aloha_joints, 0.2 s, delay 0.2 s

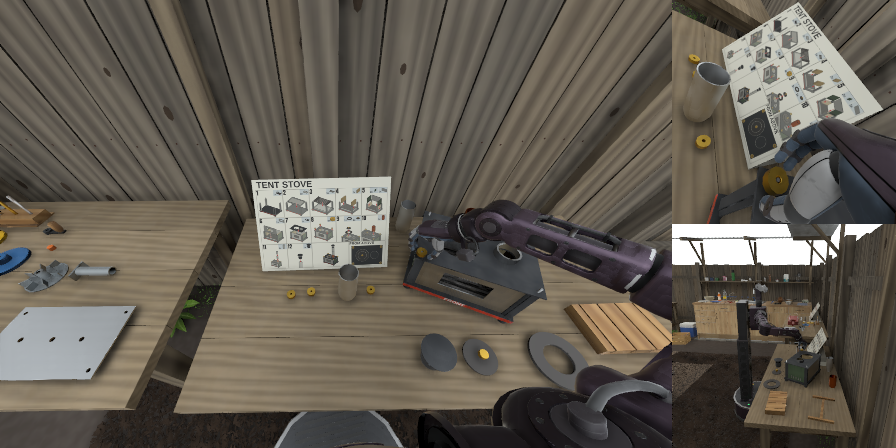R joints 46 84 -60 112 85 -42 -6, 436 -312 901, 0 0 -100, 85 53 1, 35, tips 13 16 104, 20 63 105, 6 63 105, -8 34 55, -18 33 48. Torso joints 651. Base. Head -12 46. Camera 129 -19 1373, 68 -14 -72, -20 -98 0
[0.805, 1.469, -1.044, 1.958, 1.481, -0.732, -0.110, 0.43, 0.013, 0.016, 0.104, 0.020, 0.063, 0.105, 0.006, 0.063, 0.105, -0.008, 0.034, 0.055, -0.018, 0.033, 0.048, 0.651, 0.000, 0.000, 0.000, -0.202, 0.801]

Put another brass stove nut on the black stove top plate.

[0.815, 1.477, -1.034, 1.968, 1.491, -0.749, -0.107, 0.43, 0.013, 0.016, 0.104, 0.020, 0.063, 0.105, 0.005, 0.063, 0.105, -0.008, 0.034, 0.055, -0.017, 0.033, 0.051, 0.651, 0.000, 0.000, 0.000, -0.202, 0.801]
